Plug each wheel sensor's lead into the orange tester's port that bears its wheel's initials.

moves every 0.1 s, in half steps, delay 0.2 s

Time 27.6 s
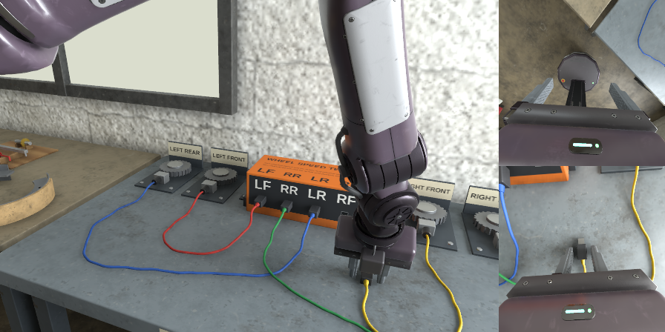C522 R552603379514591539594500467030e512477319 L377547357500600500597500524110e310449332

hold
hold
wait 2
R496480504
R492462515
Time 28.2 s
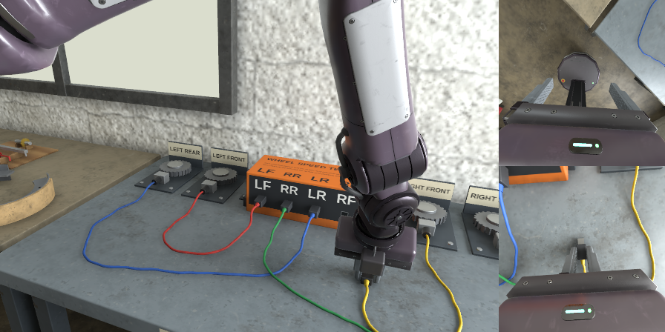C522 R552603379514591539594500467018e512477319 L377547357500600500597500524110e310449332

R484450536500502500500
R471450555500504500500
R469468573501506499500
R472490583
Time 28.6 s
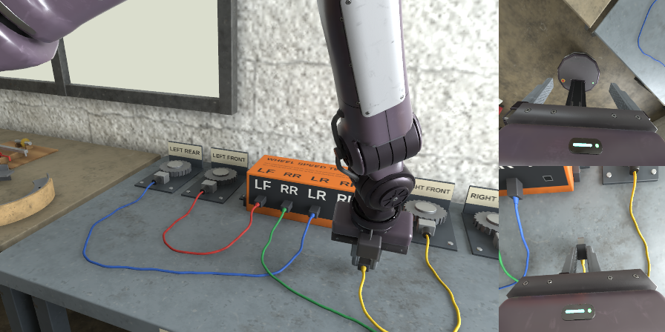C522 R549595385514591539594500466018e510472318 L377547357500600500597500524110e310449332

R489504574500504500500
R504510555
R507506532
R502498514
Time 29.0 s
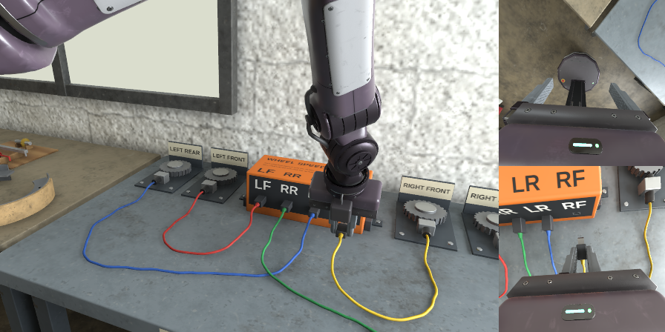C522 R545594402516591539593500463018e512480323 L377547357500600500597500524110e310449332

hold
R499496499
hold
hold
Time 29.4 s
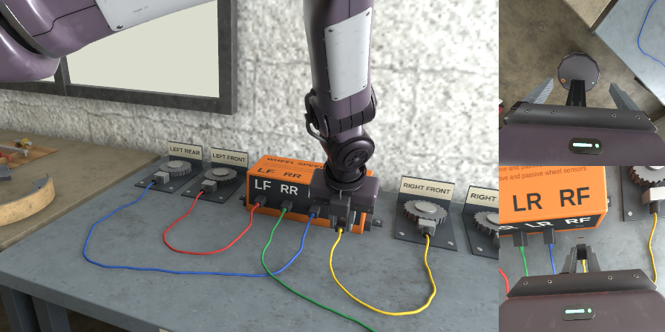C522 R546594405516591539593500463018e513481324 L377547357500600500597500524110e310449332

R504498510
R507498520500498500500
R507498520
R506498513
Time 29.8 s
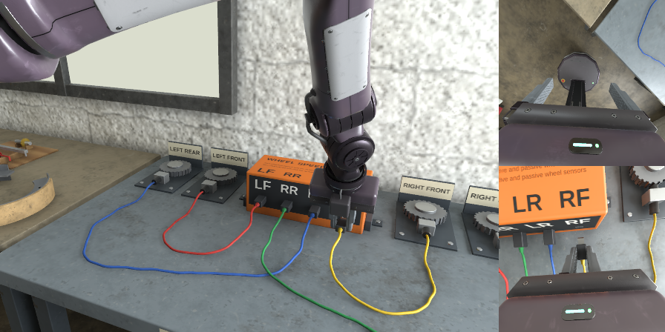C522 R547594407516591539593500463018e513483325 L377547357500600500597500524110e310449332

R505496512500500500500
R504496510
R503496513
R507498517
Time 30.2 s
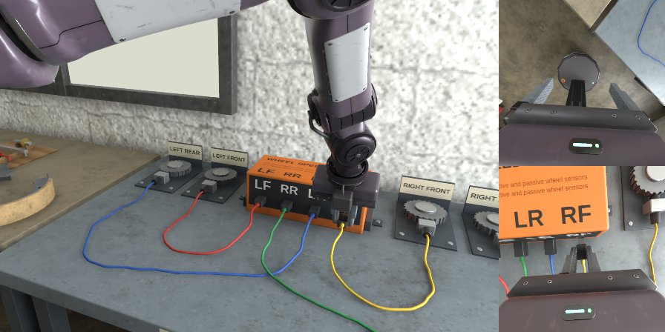C522 R548594411515591539593500464018e514486327 L377547357500600500597500524110e310449332

R510498523
R510498523504500499500
R511498525
R511498525
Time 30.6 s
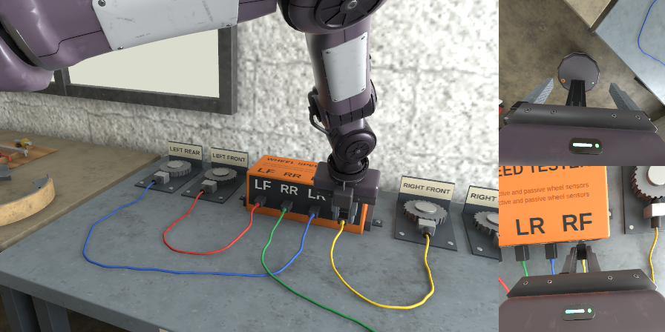C522 R549594412514592537593500464018e514490328 L377547356500600500597500523110e310449333

hold
R506498513
R504498504
R499498496503500497500
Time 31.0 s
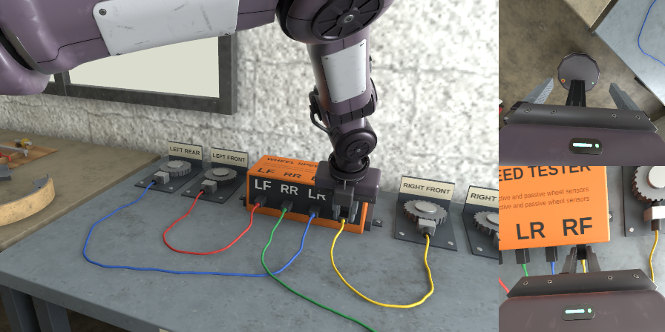C522 R549594413514591538593500464018e514490329 L377547357500600500597500523110e310449333

R498498494
hold
hold
R497498497500500500516
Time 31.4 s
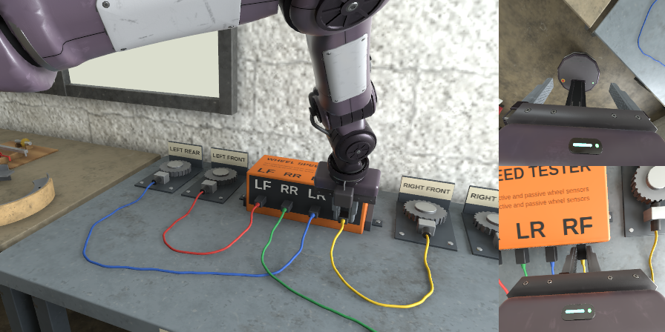C522 R549594413515591539593500464018e514488328 L377547357500600500597500524110e310449333

hold
hold
hold
hold
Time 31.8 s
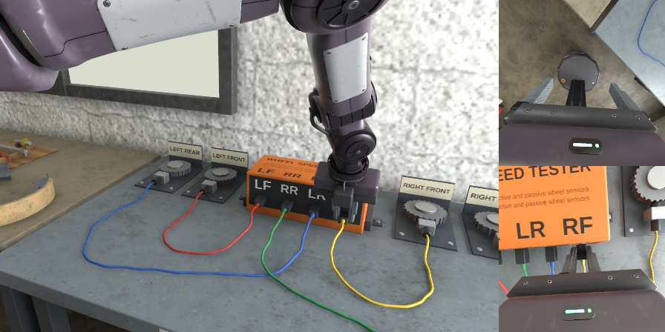C522 R549595413515591539593500464033e514488328 L377547357500600500597500524110e310449332

hold
R499494496
R496480490503500500500
R492464485506500498500e494462490
R487450474512500495500
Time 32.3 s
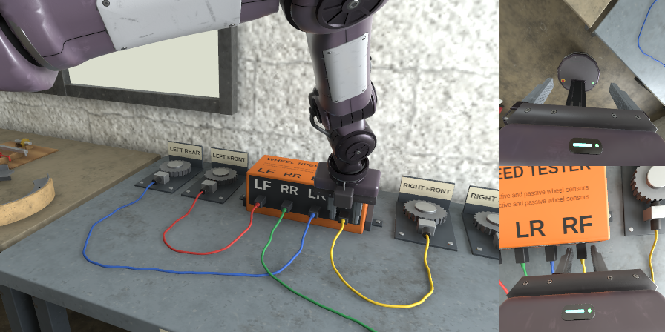C522 R549593413515591539593500464034e514486327 L377547357500600500597500524110e310449332

R484446461516500494500
R482450452516500494500
R480462451514500495500
R484478461511500498500
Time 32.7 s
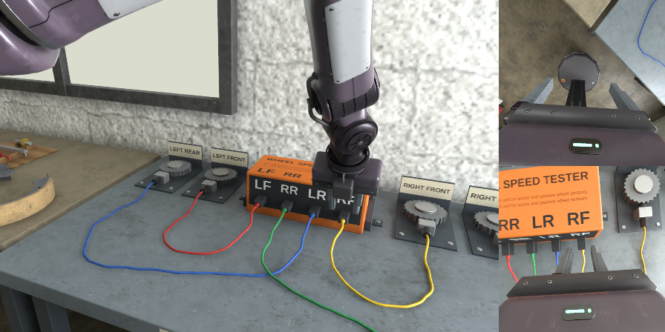C522 R546582405519586548593500464034e510472319 L377547357500600500597500524110e310449333

R490488474509500498500
R494494487
hold
hold
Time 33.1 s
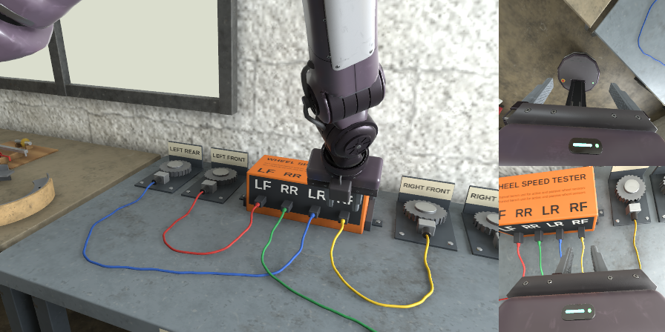C522 R544579399521582554593500463034e508467313 L377547357500600500597500524110e310449333

hold
hold
hold
hold
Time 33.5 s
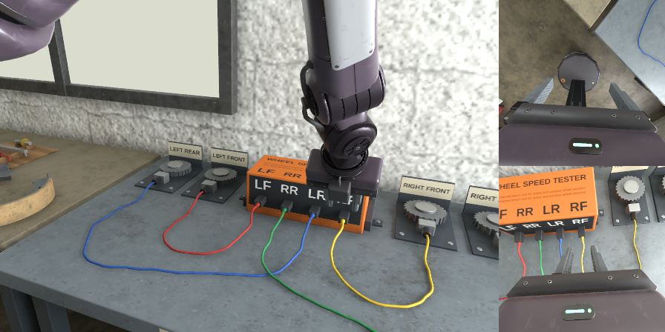C522 R543579399521582554593500463034e508467313 L377547357500600500597500524110e310449333

hold
hold
hold
hold
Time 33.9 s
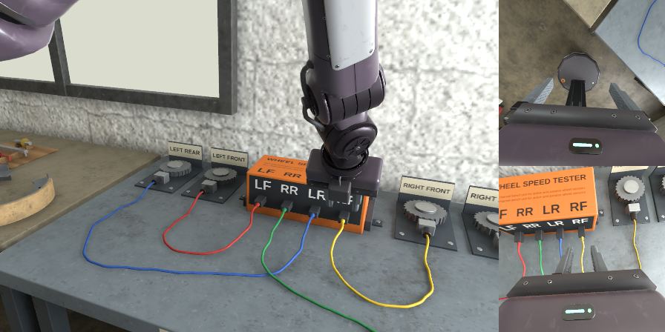C522 R544579399521582554593500463034e508467313 L377547357500600500597500524110e310449333

done
